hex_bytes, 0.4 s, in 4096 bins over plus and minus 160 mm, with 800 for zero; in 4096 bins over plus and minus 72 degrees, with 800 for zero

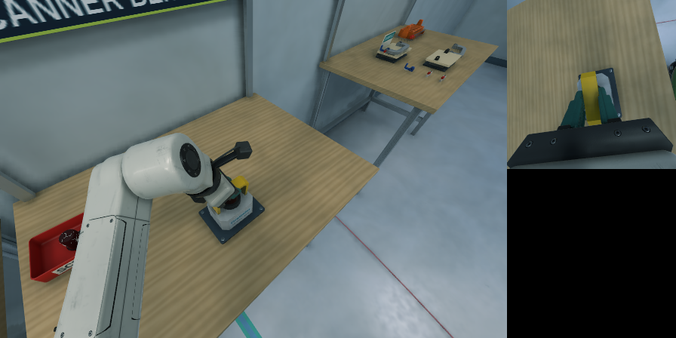R -56 394 264, 25 87 43, 65 18 -74, 27. Base. Head -26 51. Camera 1393, 0 78 63, 100 0 0

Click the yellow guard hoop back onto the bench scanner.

7FA7BD81E7787FE7BDFF5800800800800800
